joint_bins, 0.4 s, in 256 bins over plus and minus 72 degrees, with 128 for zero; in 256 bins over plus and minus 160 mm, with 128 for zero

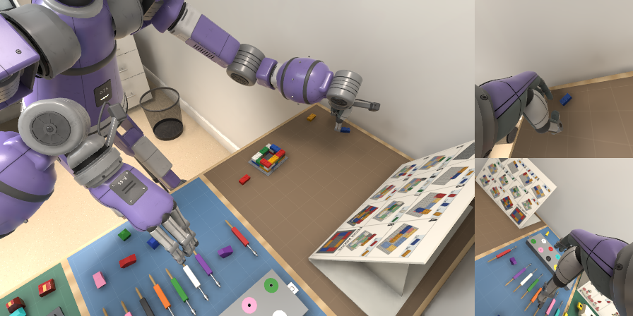R joints 69 62 -34 143 -129 97 -119, 419 -206 225, 0 0 -100, 100 0 0, 96, tips 15 -12 123, 21 106 124, 4 106 125, -13 107 122. L joints 68 26 -20 67 -4 -107 96, 561 403 45, 0 -1 -100, 15 -99 1, 16, tips 17 -25 107, 17 -69 108, 6 -44 74, -10 -41 66. Torso joints 404. Base. Camera 658 -331 655, -37 55 -75, 85 52 -4

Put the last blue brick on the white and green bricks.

128 128 128 128 128 128 128 255 128 128 128 128 128 128 128 128 128 128 128 128 144 120 130 84 123 145 142 44 128 128 128 128 128 128 128 128 128 128 128 128 128 128 128 128
